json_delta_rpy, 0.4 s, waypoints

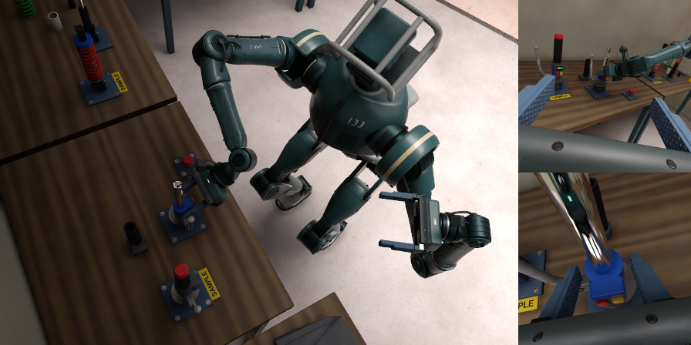R 594 -80 116, 80 -18 -57, -22 -98 0, 57. L 289 302 303, 67 -74 -7, -74 -67 0, 110. Base. Camera 830 344 1227, -37 -30 -88, -76 64 10

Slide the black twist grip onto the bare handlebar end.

{"right": {"position": {"x": -46.8, "y": 0.0, "z": 29.9}, "rotation": {"roll": -0.2, "pitch": -0.2, "yaw": 3.0}}, "left": {"position": {"x": -0.3, "y": -0.2, "z": 0.3}}, "base": {"forward": -0.1, "left": -0.1, "turn_left": 0.0}}
